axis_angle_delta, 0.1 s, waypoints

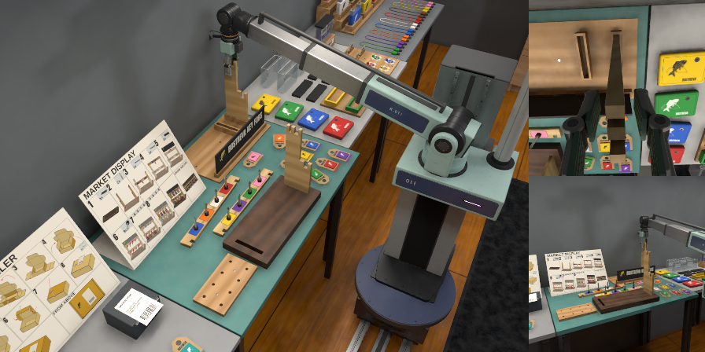R 4 -860 1058, 0 0 -100, -100 0 0, 34. Base. Camera 1497 107 2148, -64 -35 -68, -48 87 0

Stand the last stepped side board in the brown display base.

position: 0.0 0.0 -0.9; rotation: -1.00 0.08 0.01 0.1
base: 0.0 0.0 0.0
